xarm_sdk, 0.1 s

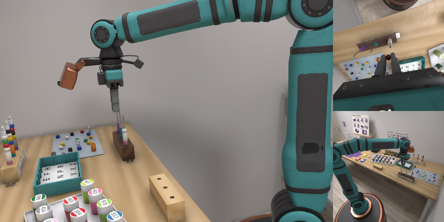R 387 -440 169, 1 -1 -100, 35 94 0, 14. Base. Camera 796 363 379, -58 -77 -25, -79 62 -6
arm.set_servo_cartesian([387.3, -440.4, 169.1, -179.8, 0.4, 159.6])
arm.set_gripper_position(111)
base.move(0.0, 0.0, 0.0)

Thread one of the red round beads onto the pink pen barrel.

arm.set_servo_cartesian([374.0, -426.0, 166.2, -180.1, 0.2, 161.2])
arm.set_gripper_position(2)
base.move(0.1, 0.0, 0.0)
